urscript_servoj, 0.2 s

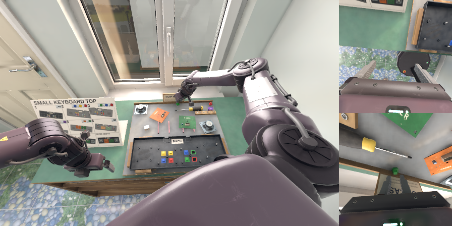R joints 81 53 -119 62 -31 3 110, 622 -455 69, 41 -2 -91, 5 100 0, 24. L joints 104 32 -121 115 -64 2 139, 404 123 174, 0 0 -100, -50 -86 0, 110. Torso joints 768. Base. Head -33 51. Camera 120 -43 733, 52 -34 -78, -55 -84 0
servoj([1.4110, 0.9178, -2.0815, 1.0791, -0.5433, 0.0603, 1.9243]) # right
rq_move(200) # right
servoj([1.8206, 0.5666, -2.1130, 2.0009, -1.1155, 0.0267, 2.4282]) # left
rq_move(0) # left
set_torso([0.768])
set_base([0.000, 0.000, 0.0000])
set_head([-0.5798, 0.8915])

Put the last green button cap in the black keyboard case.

servoj([1.3755, 0.8894, -2.0754, 1.0411, -0.5300, 0.0587, 1.9319]) # right
set_base([0.000, 0.000, -0.0002])
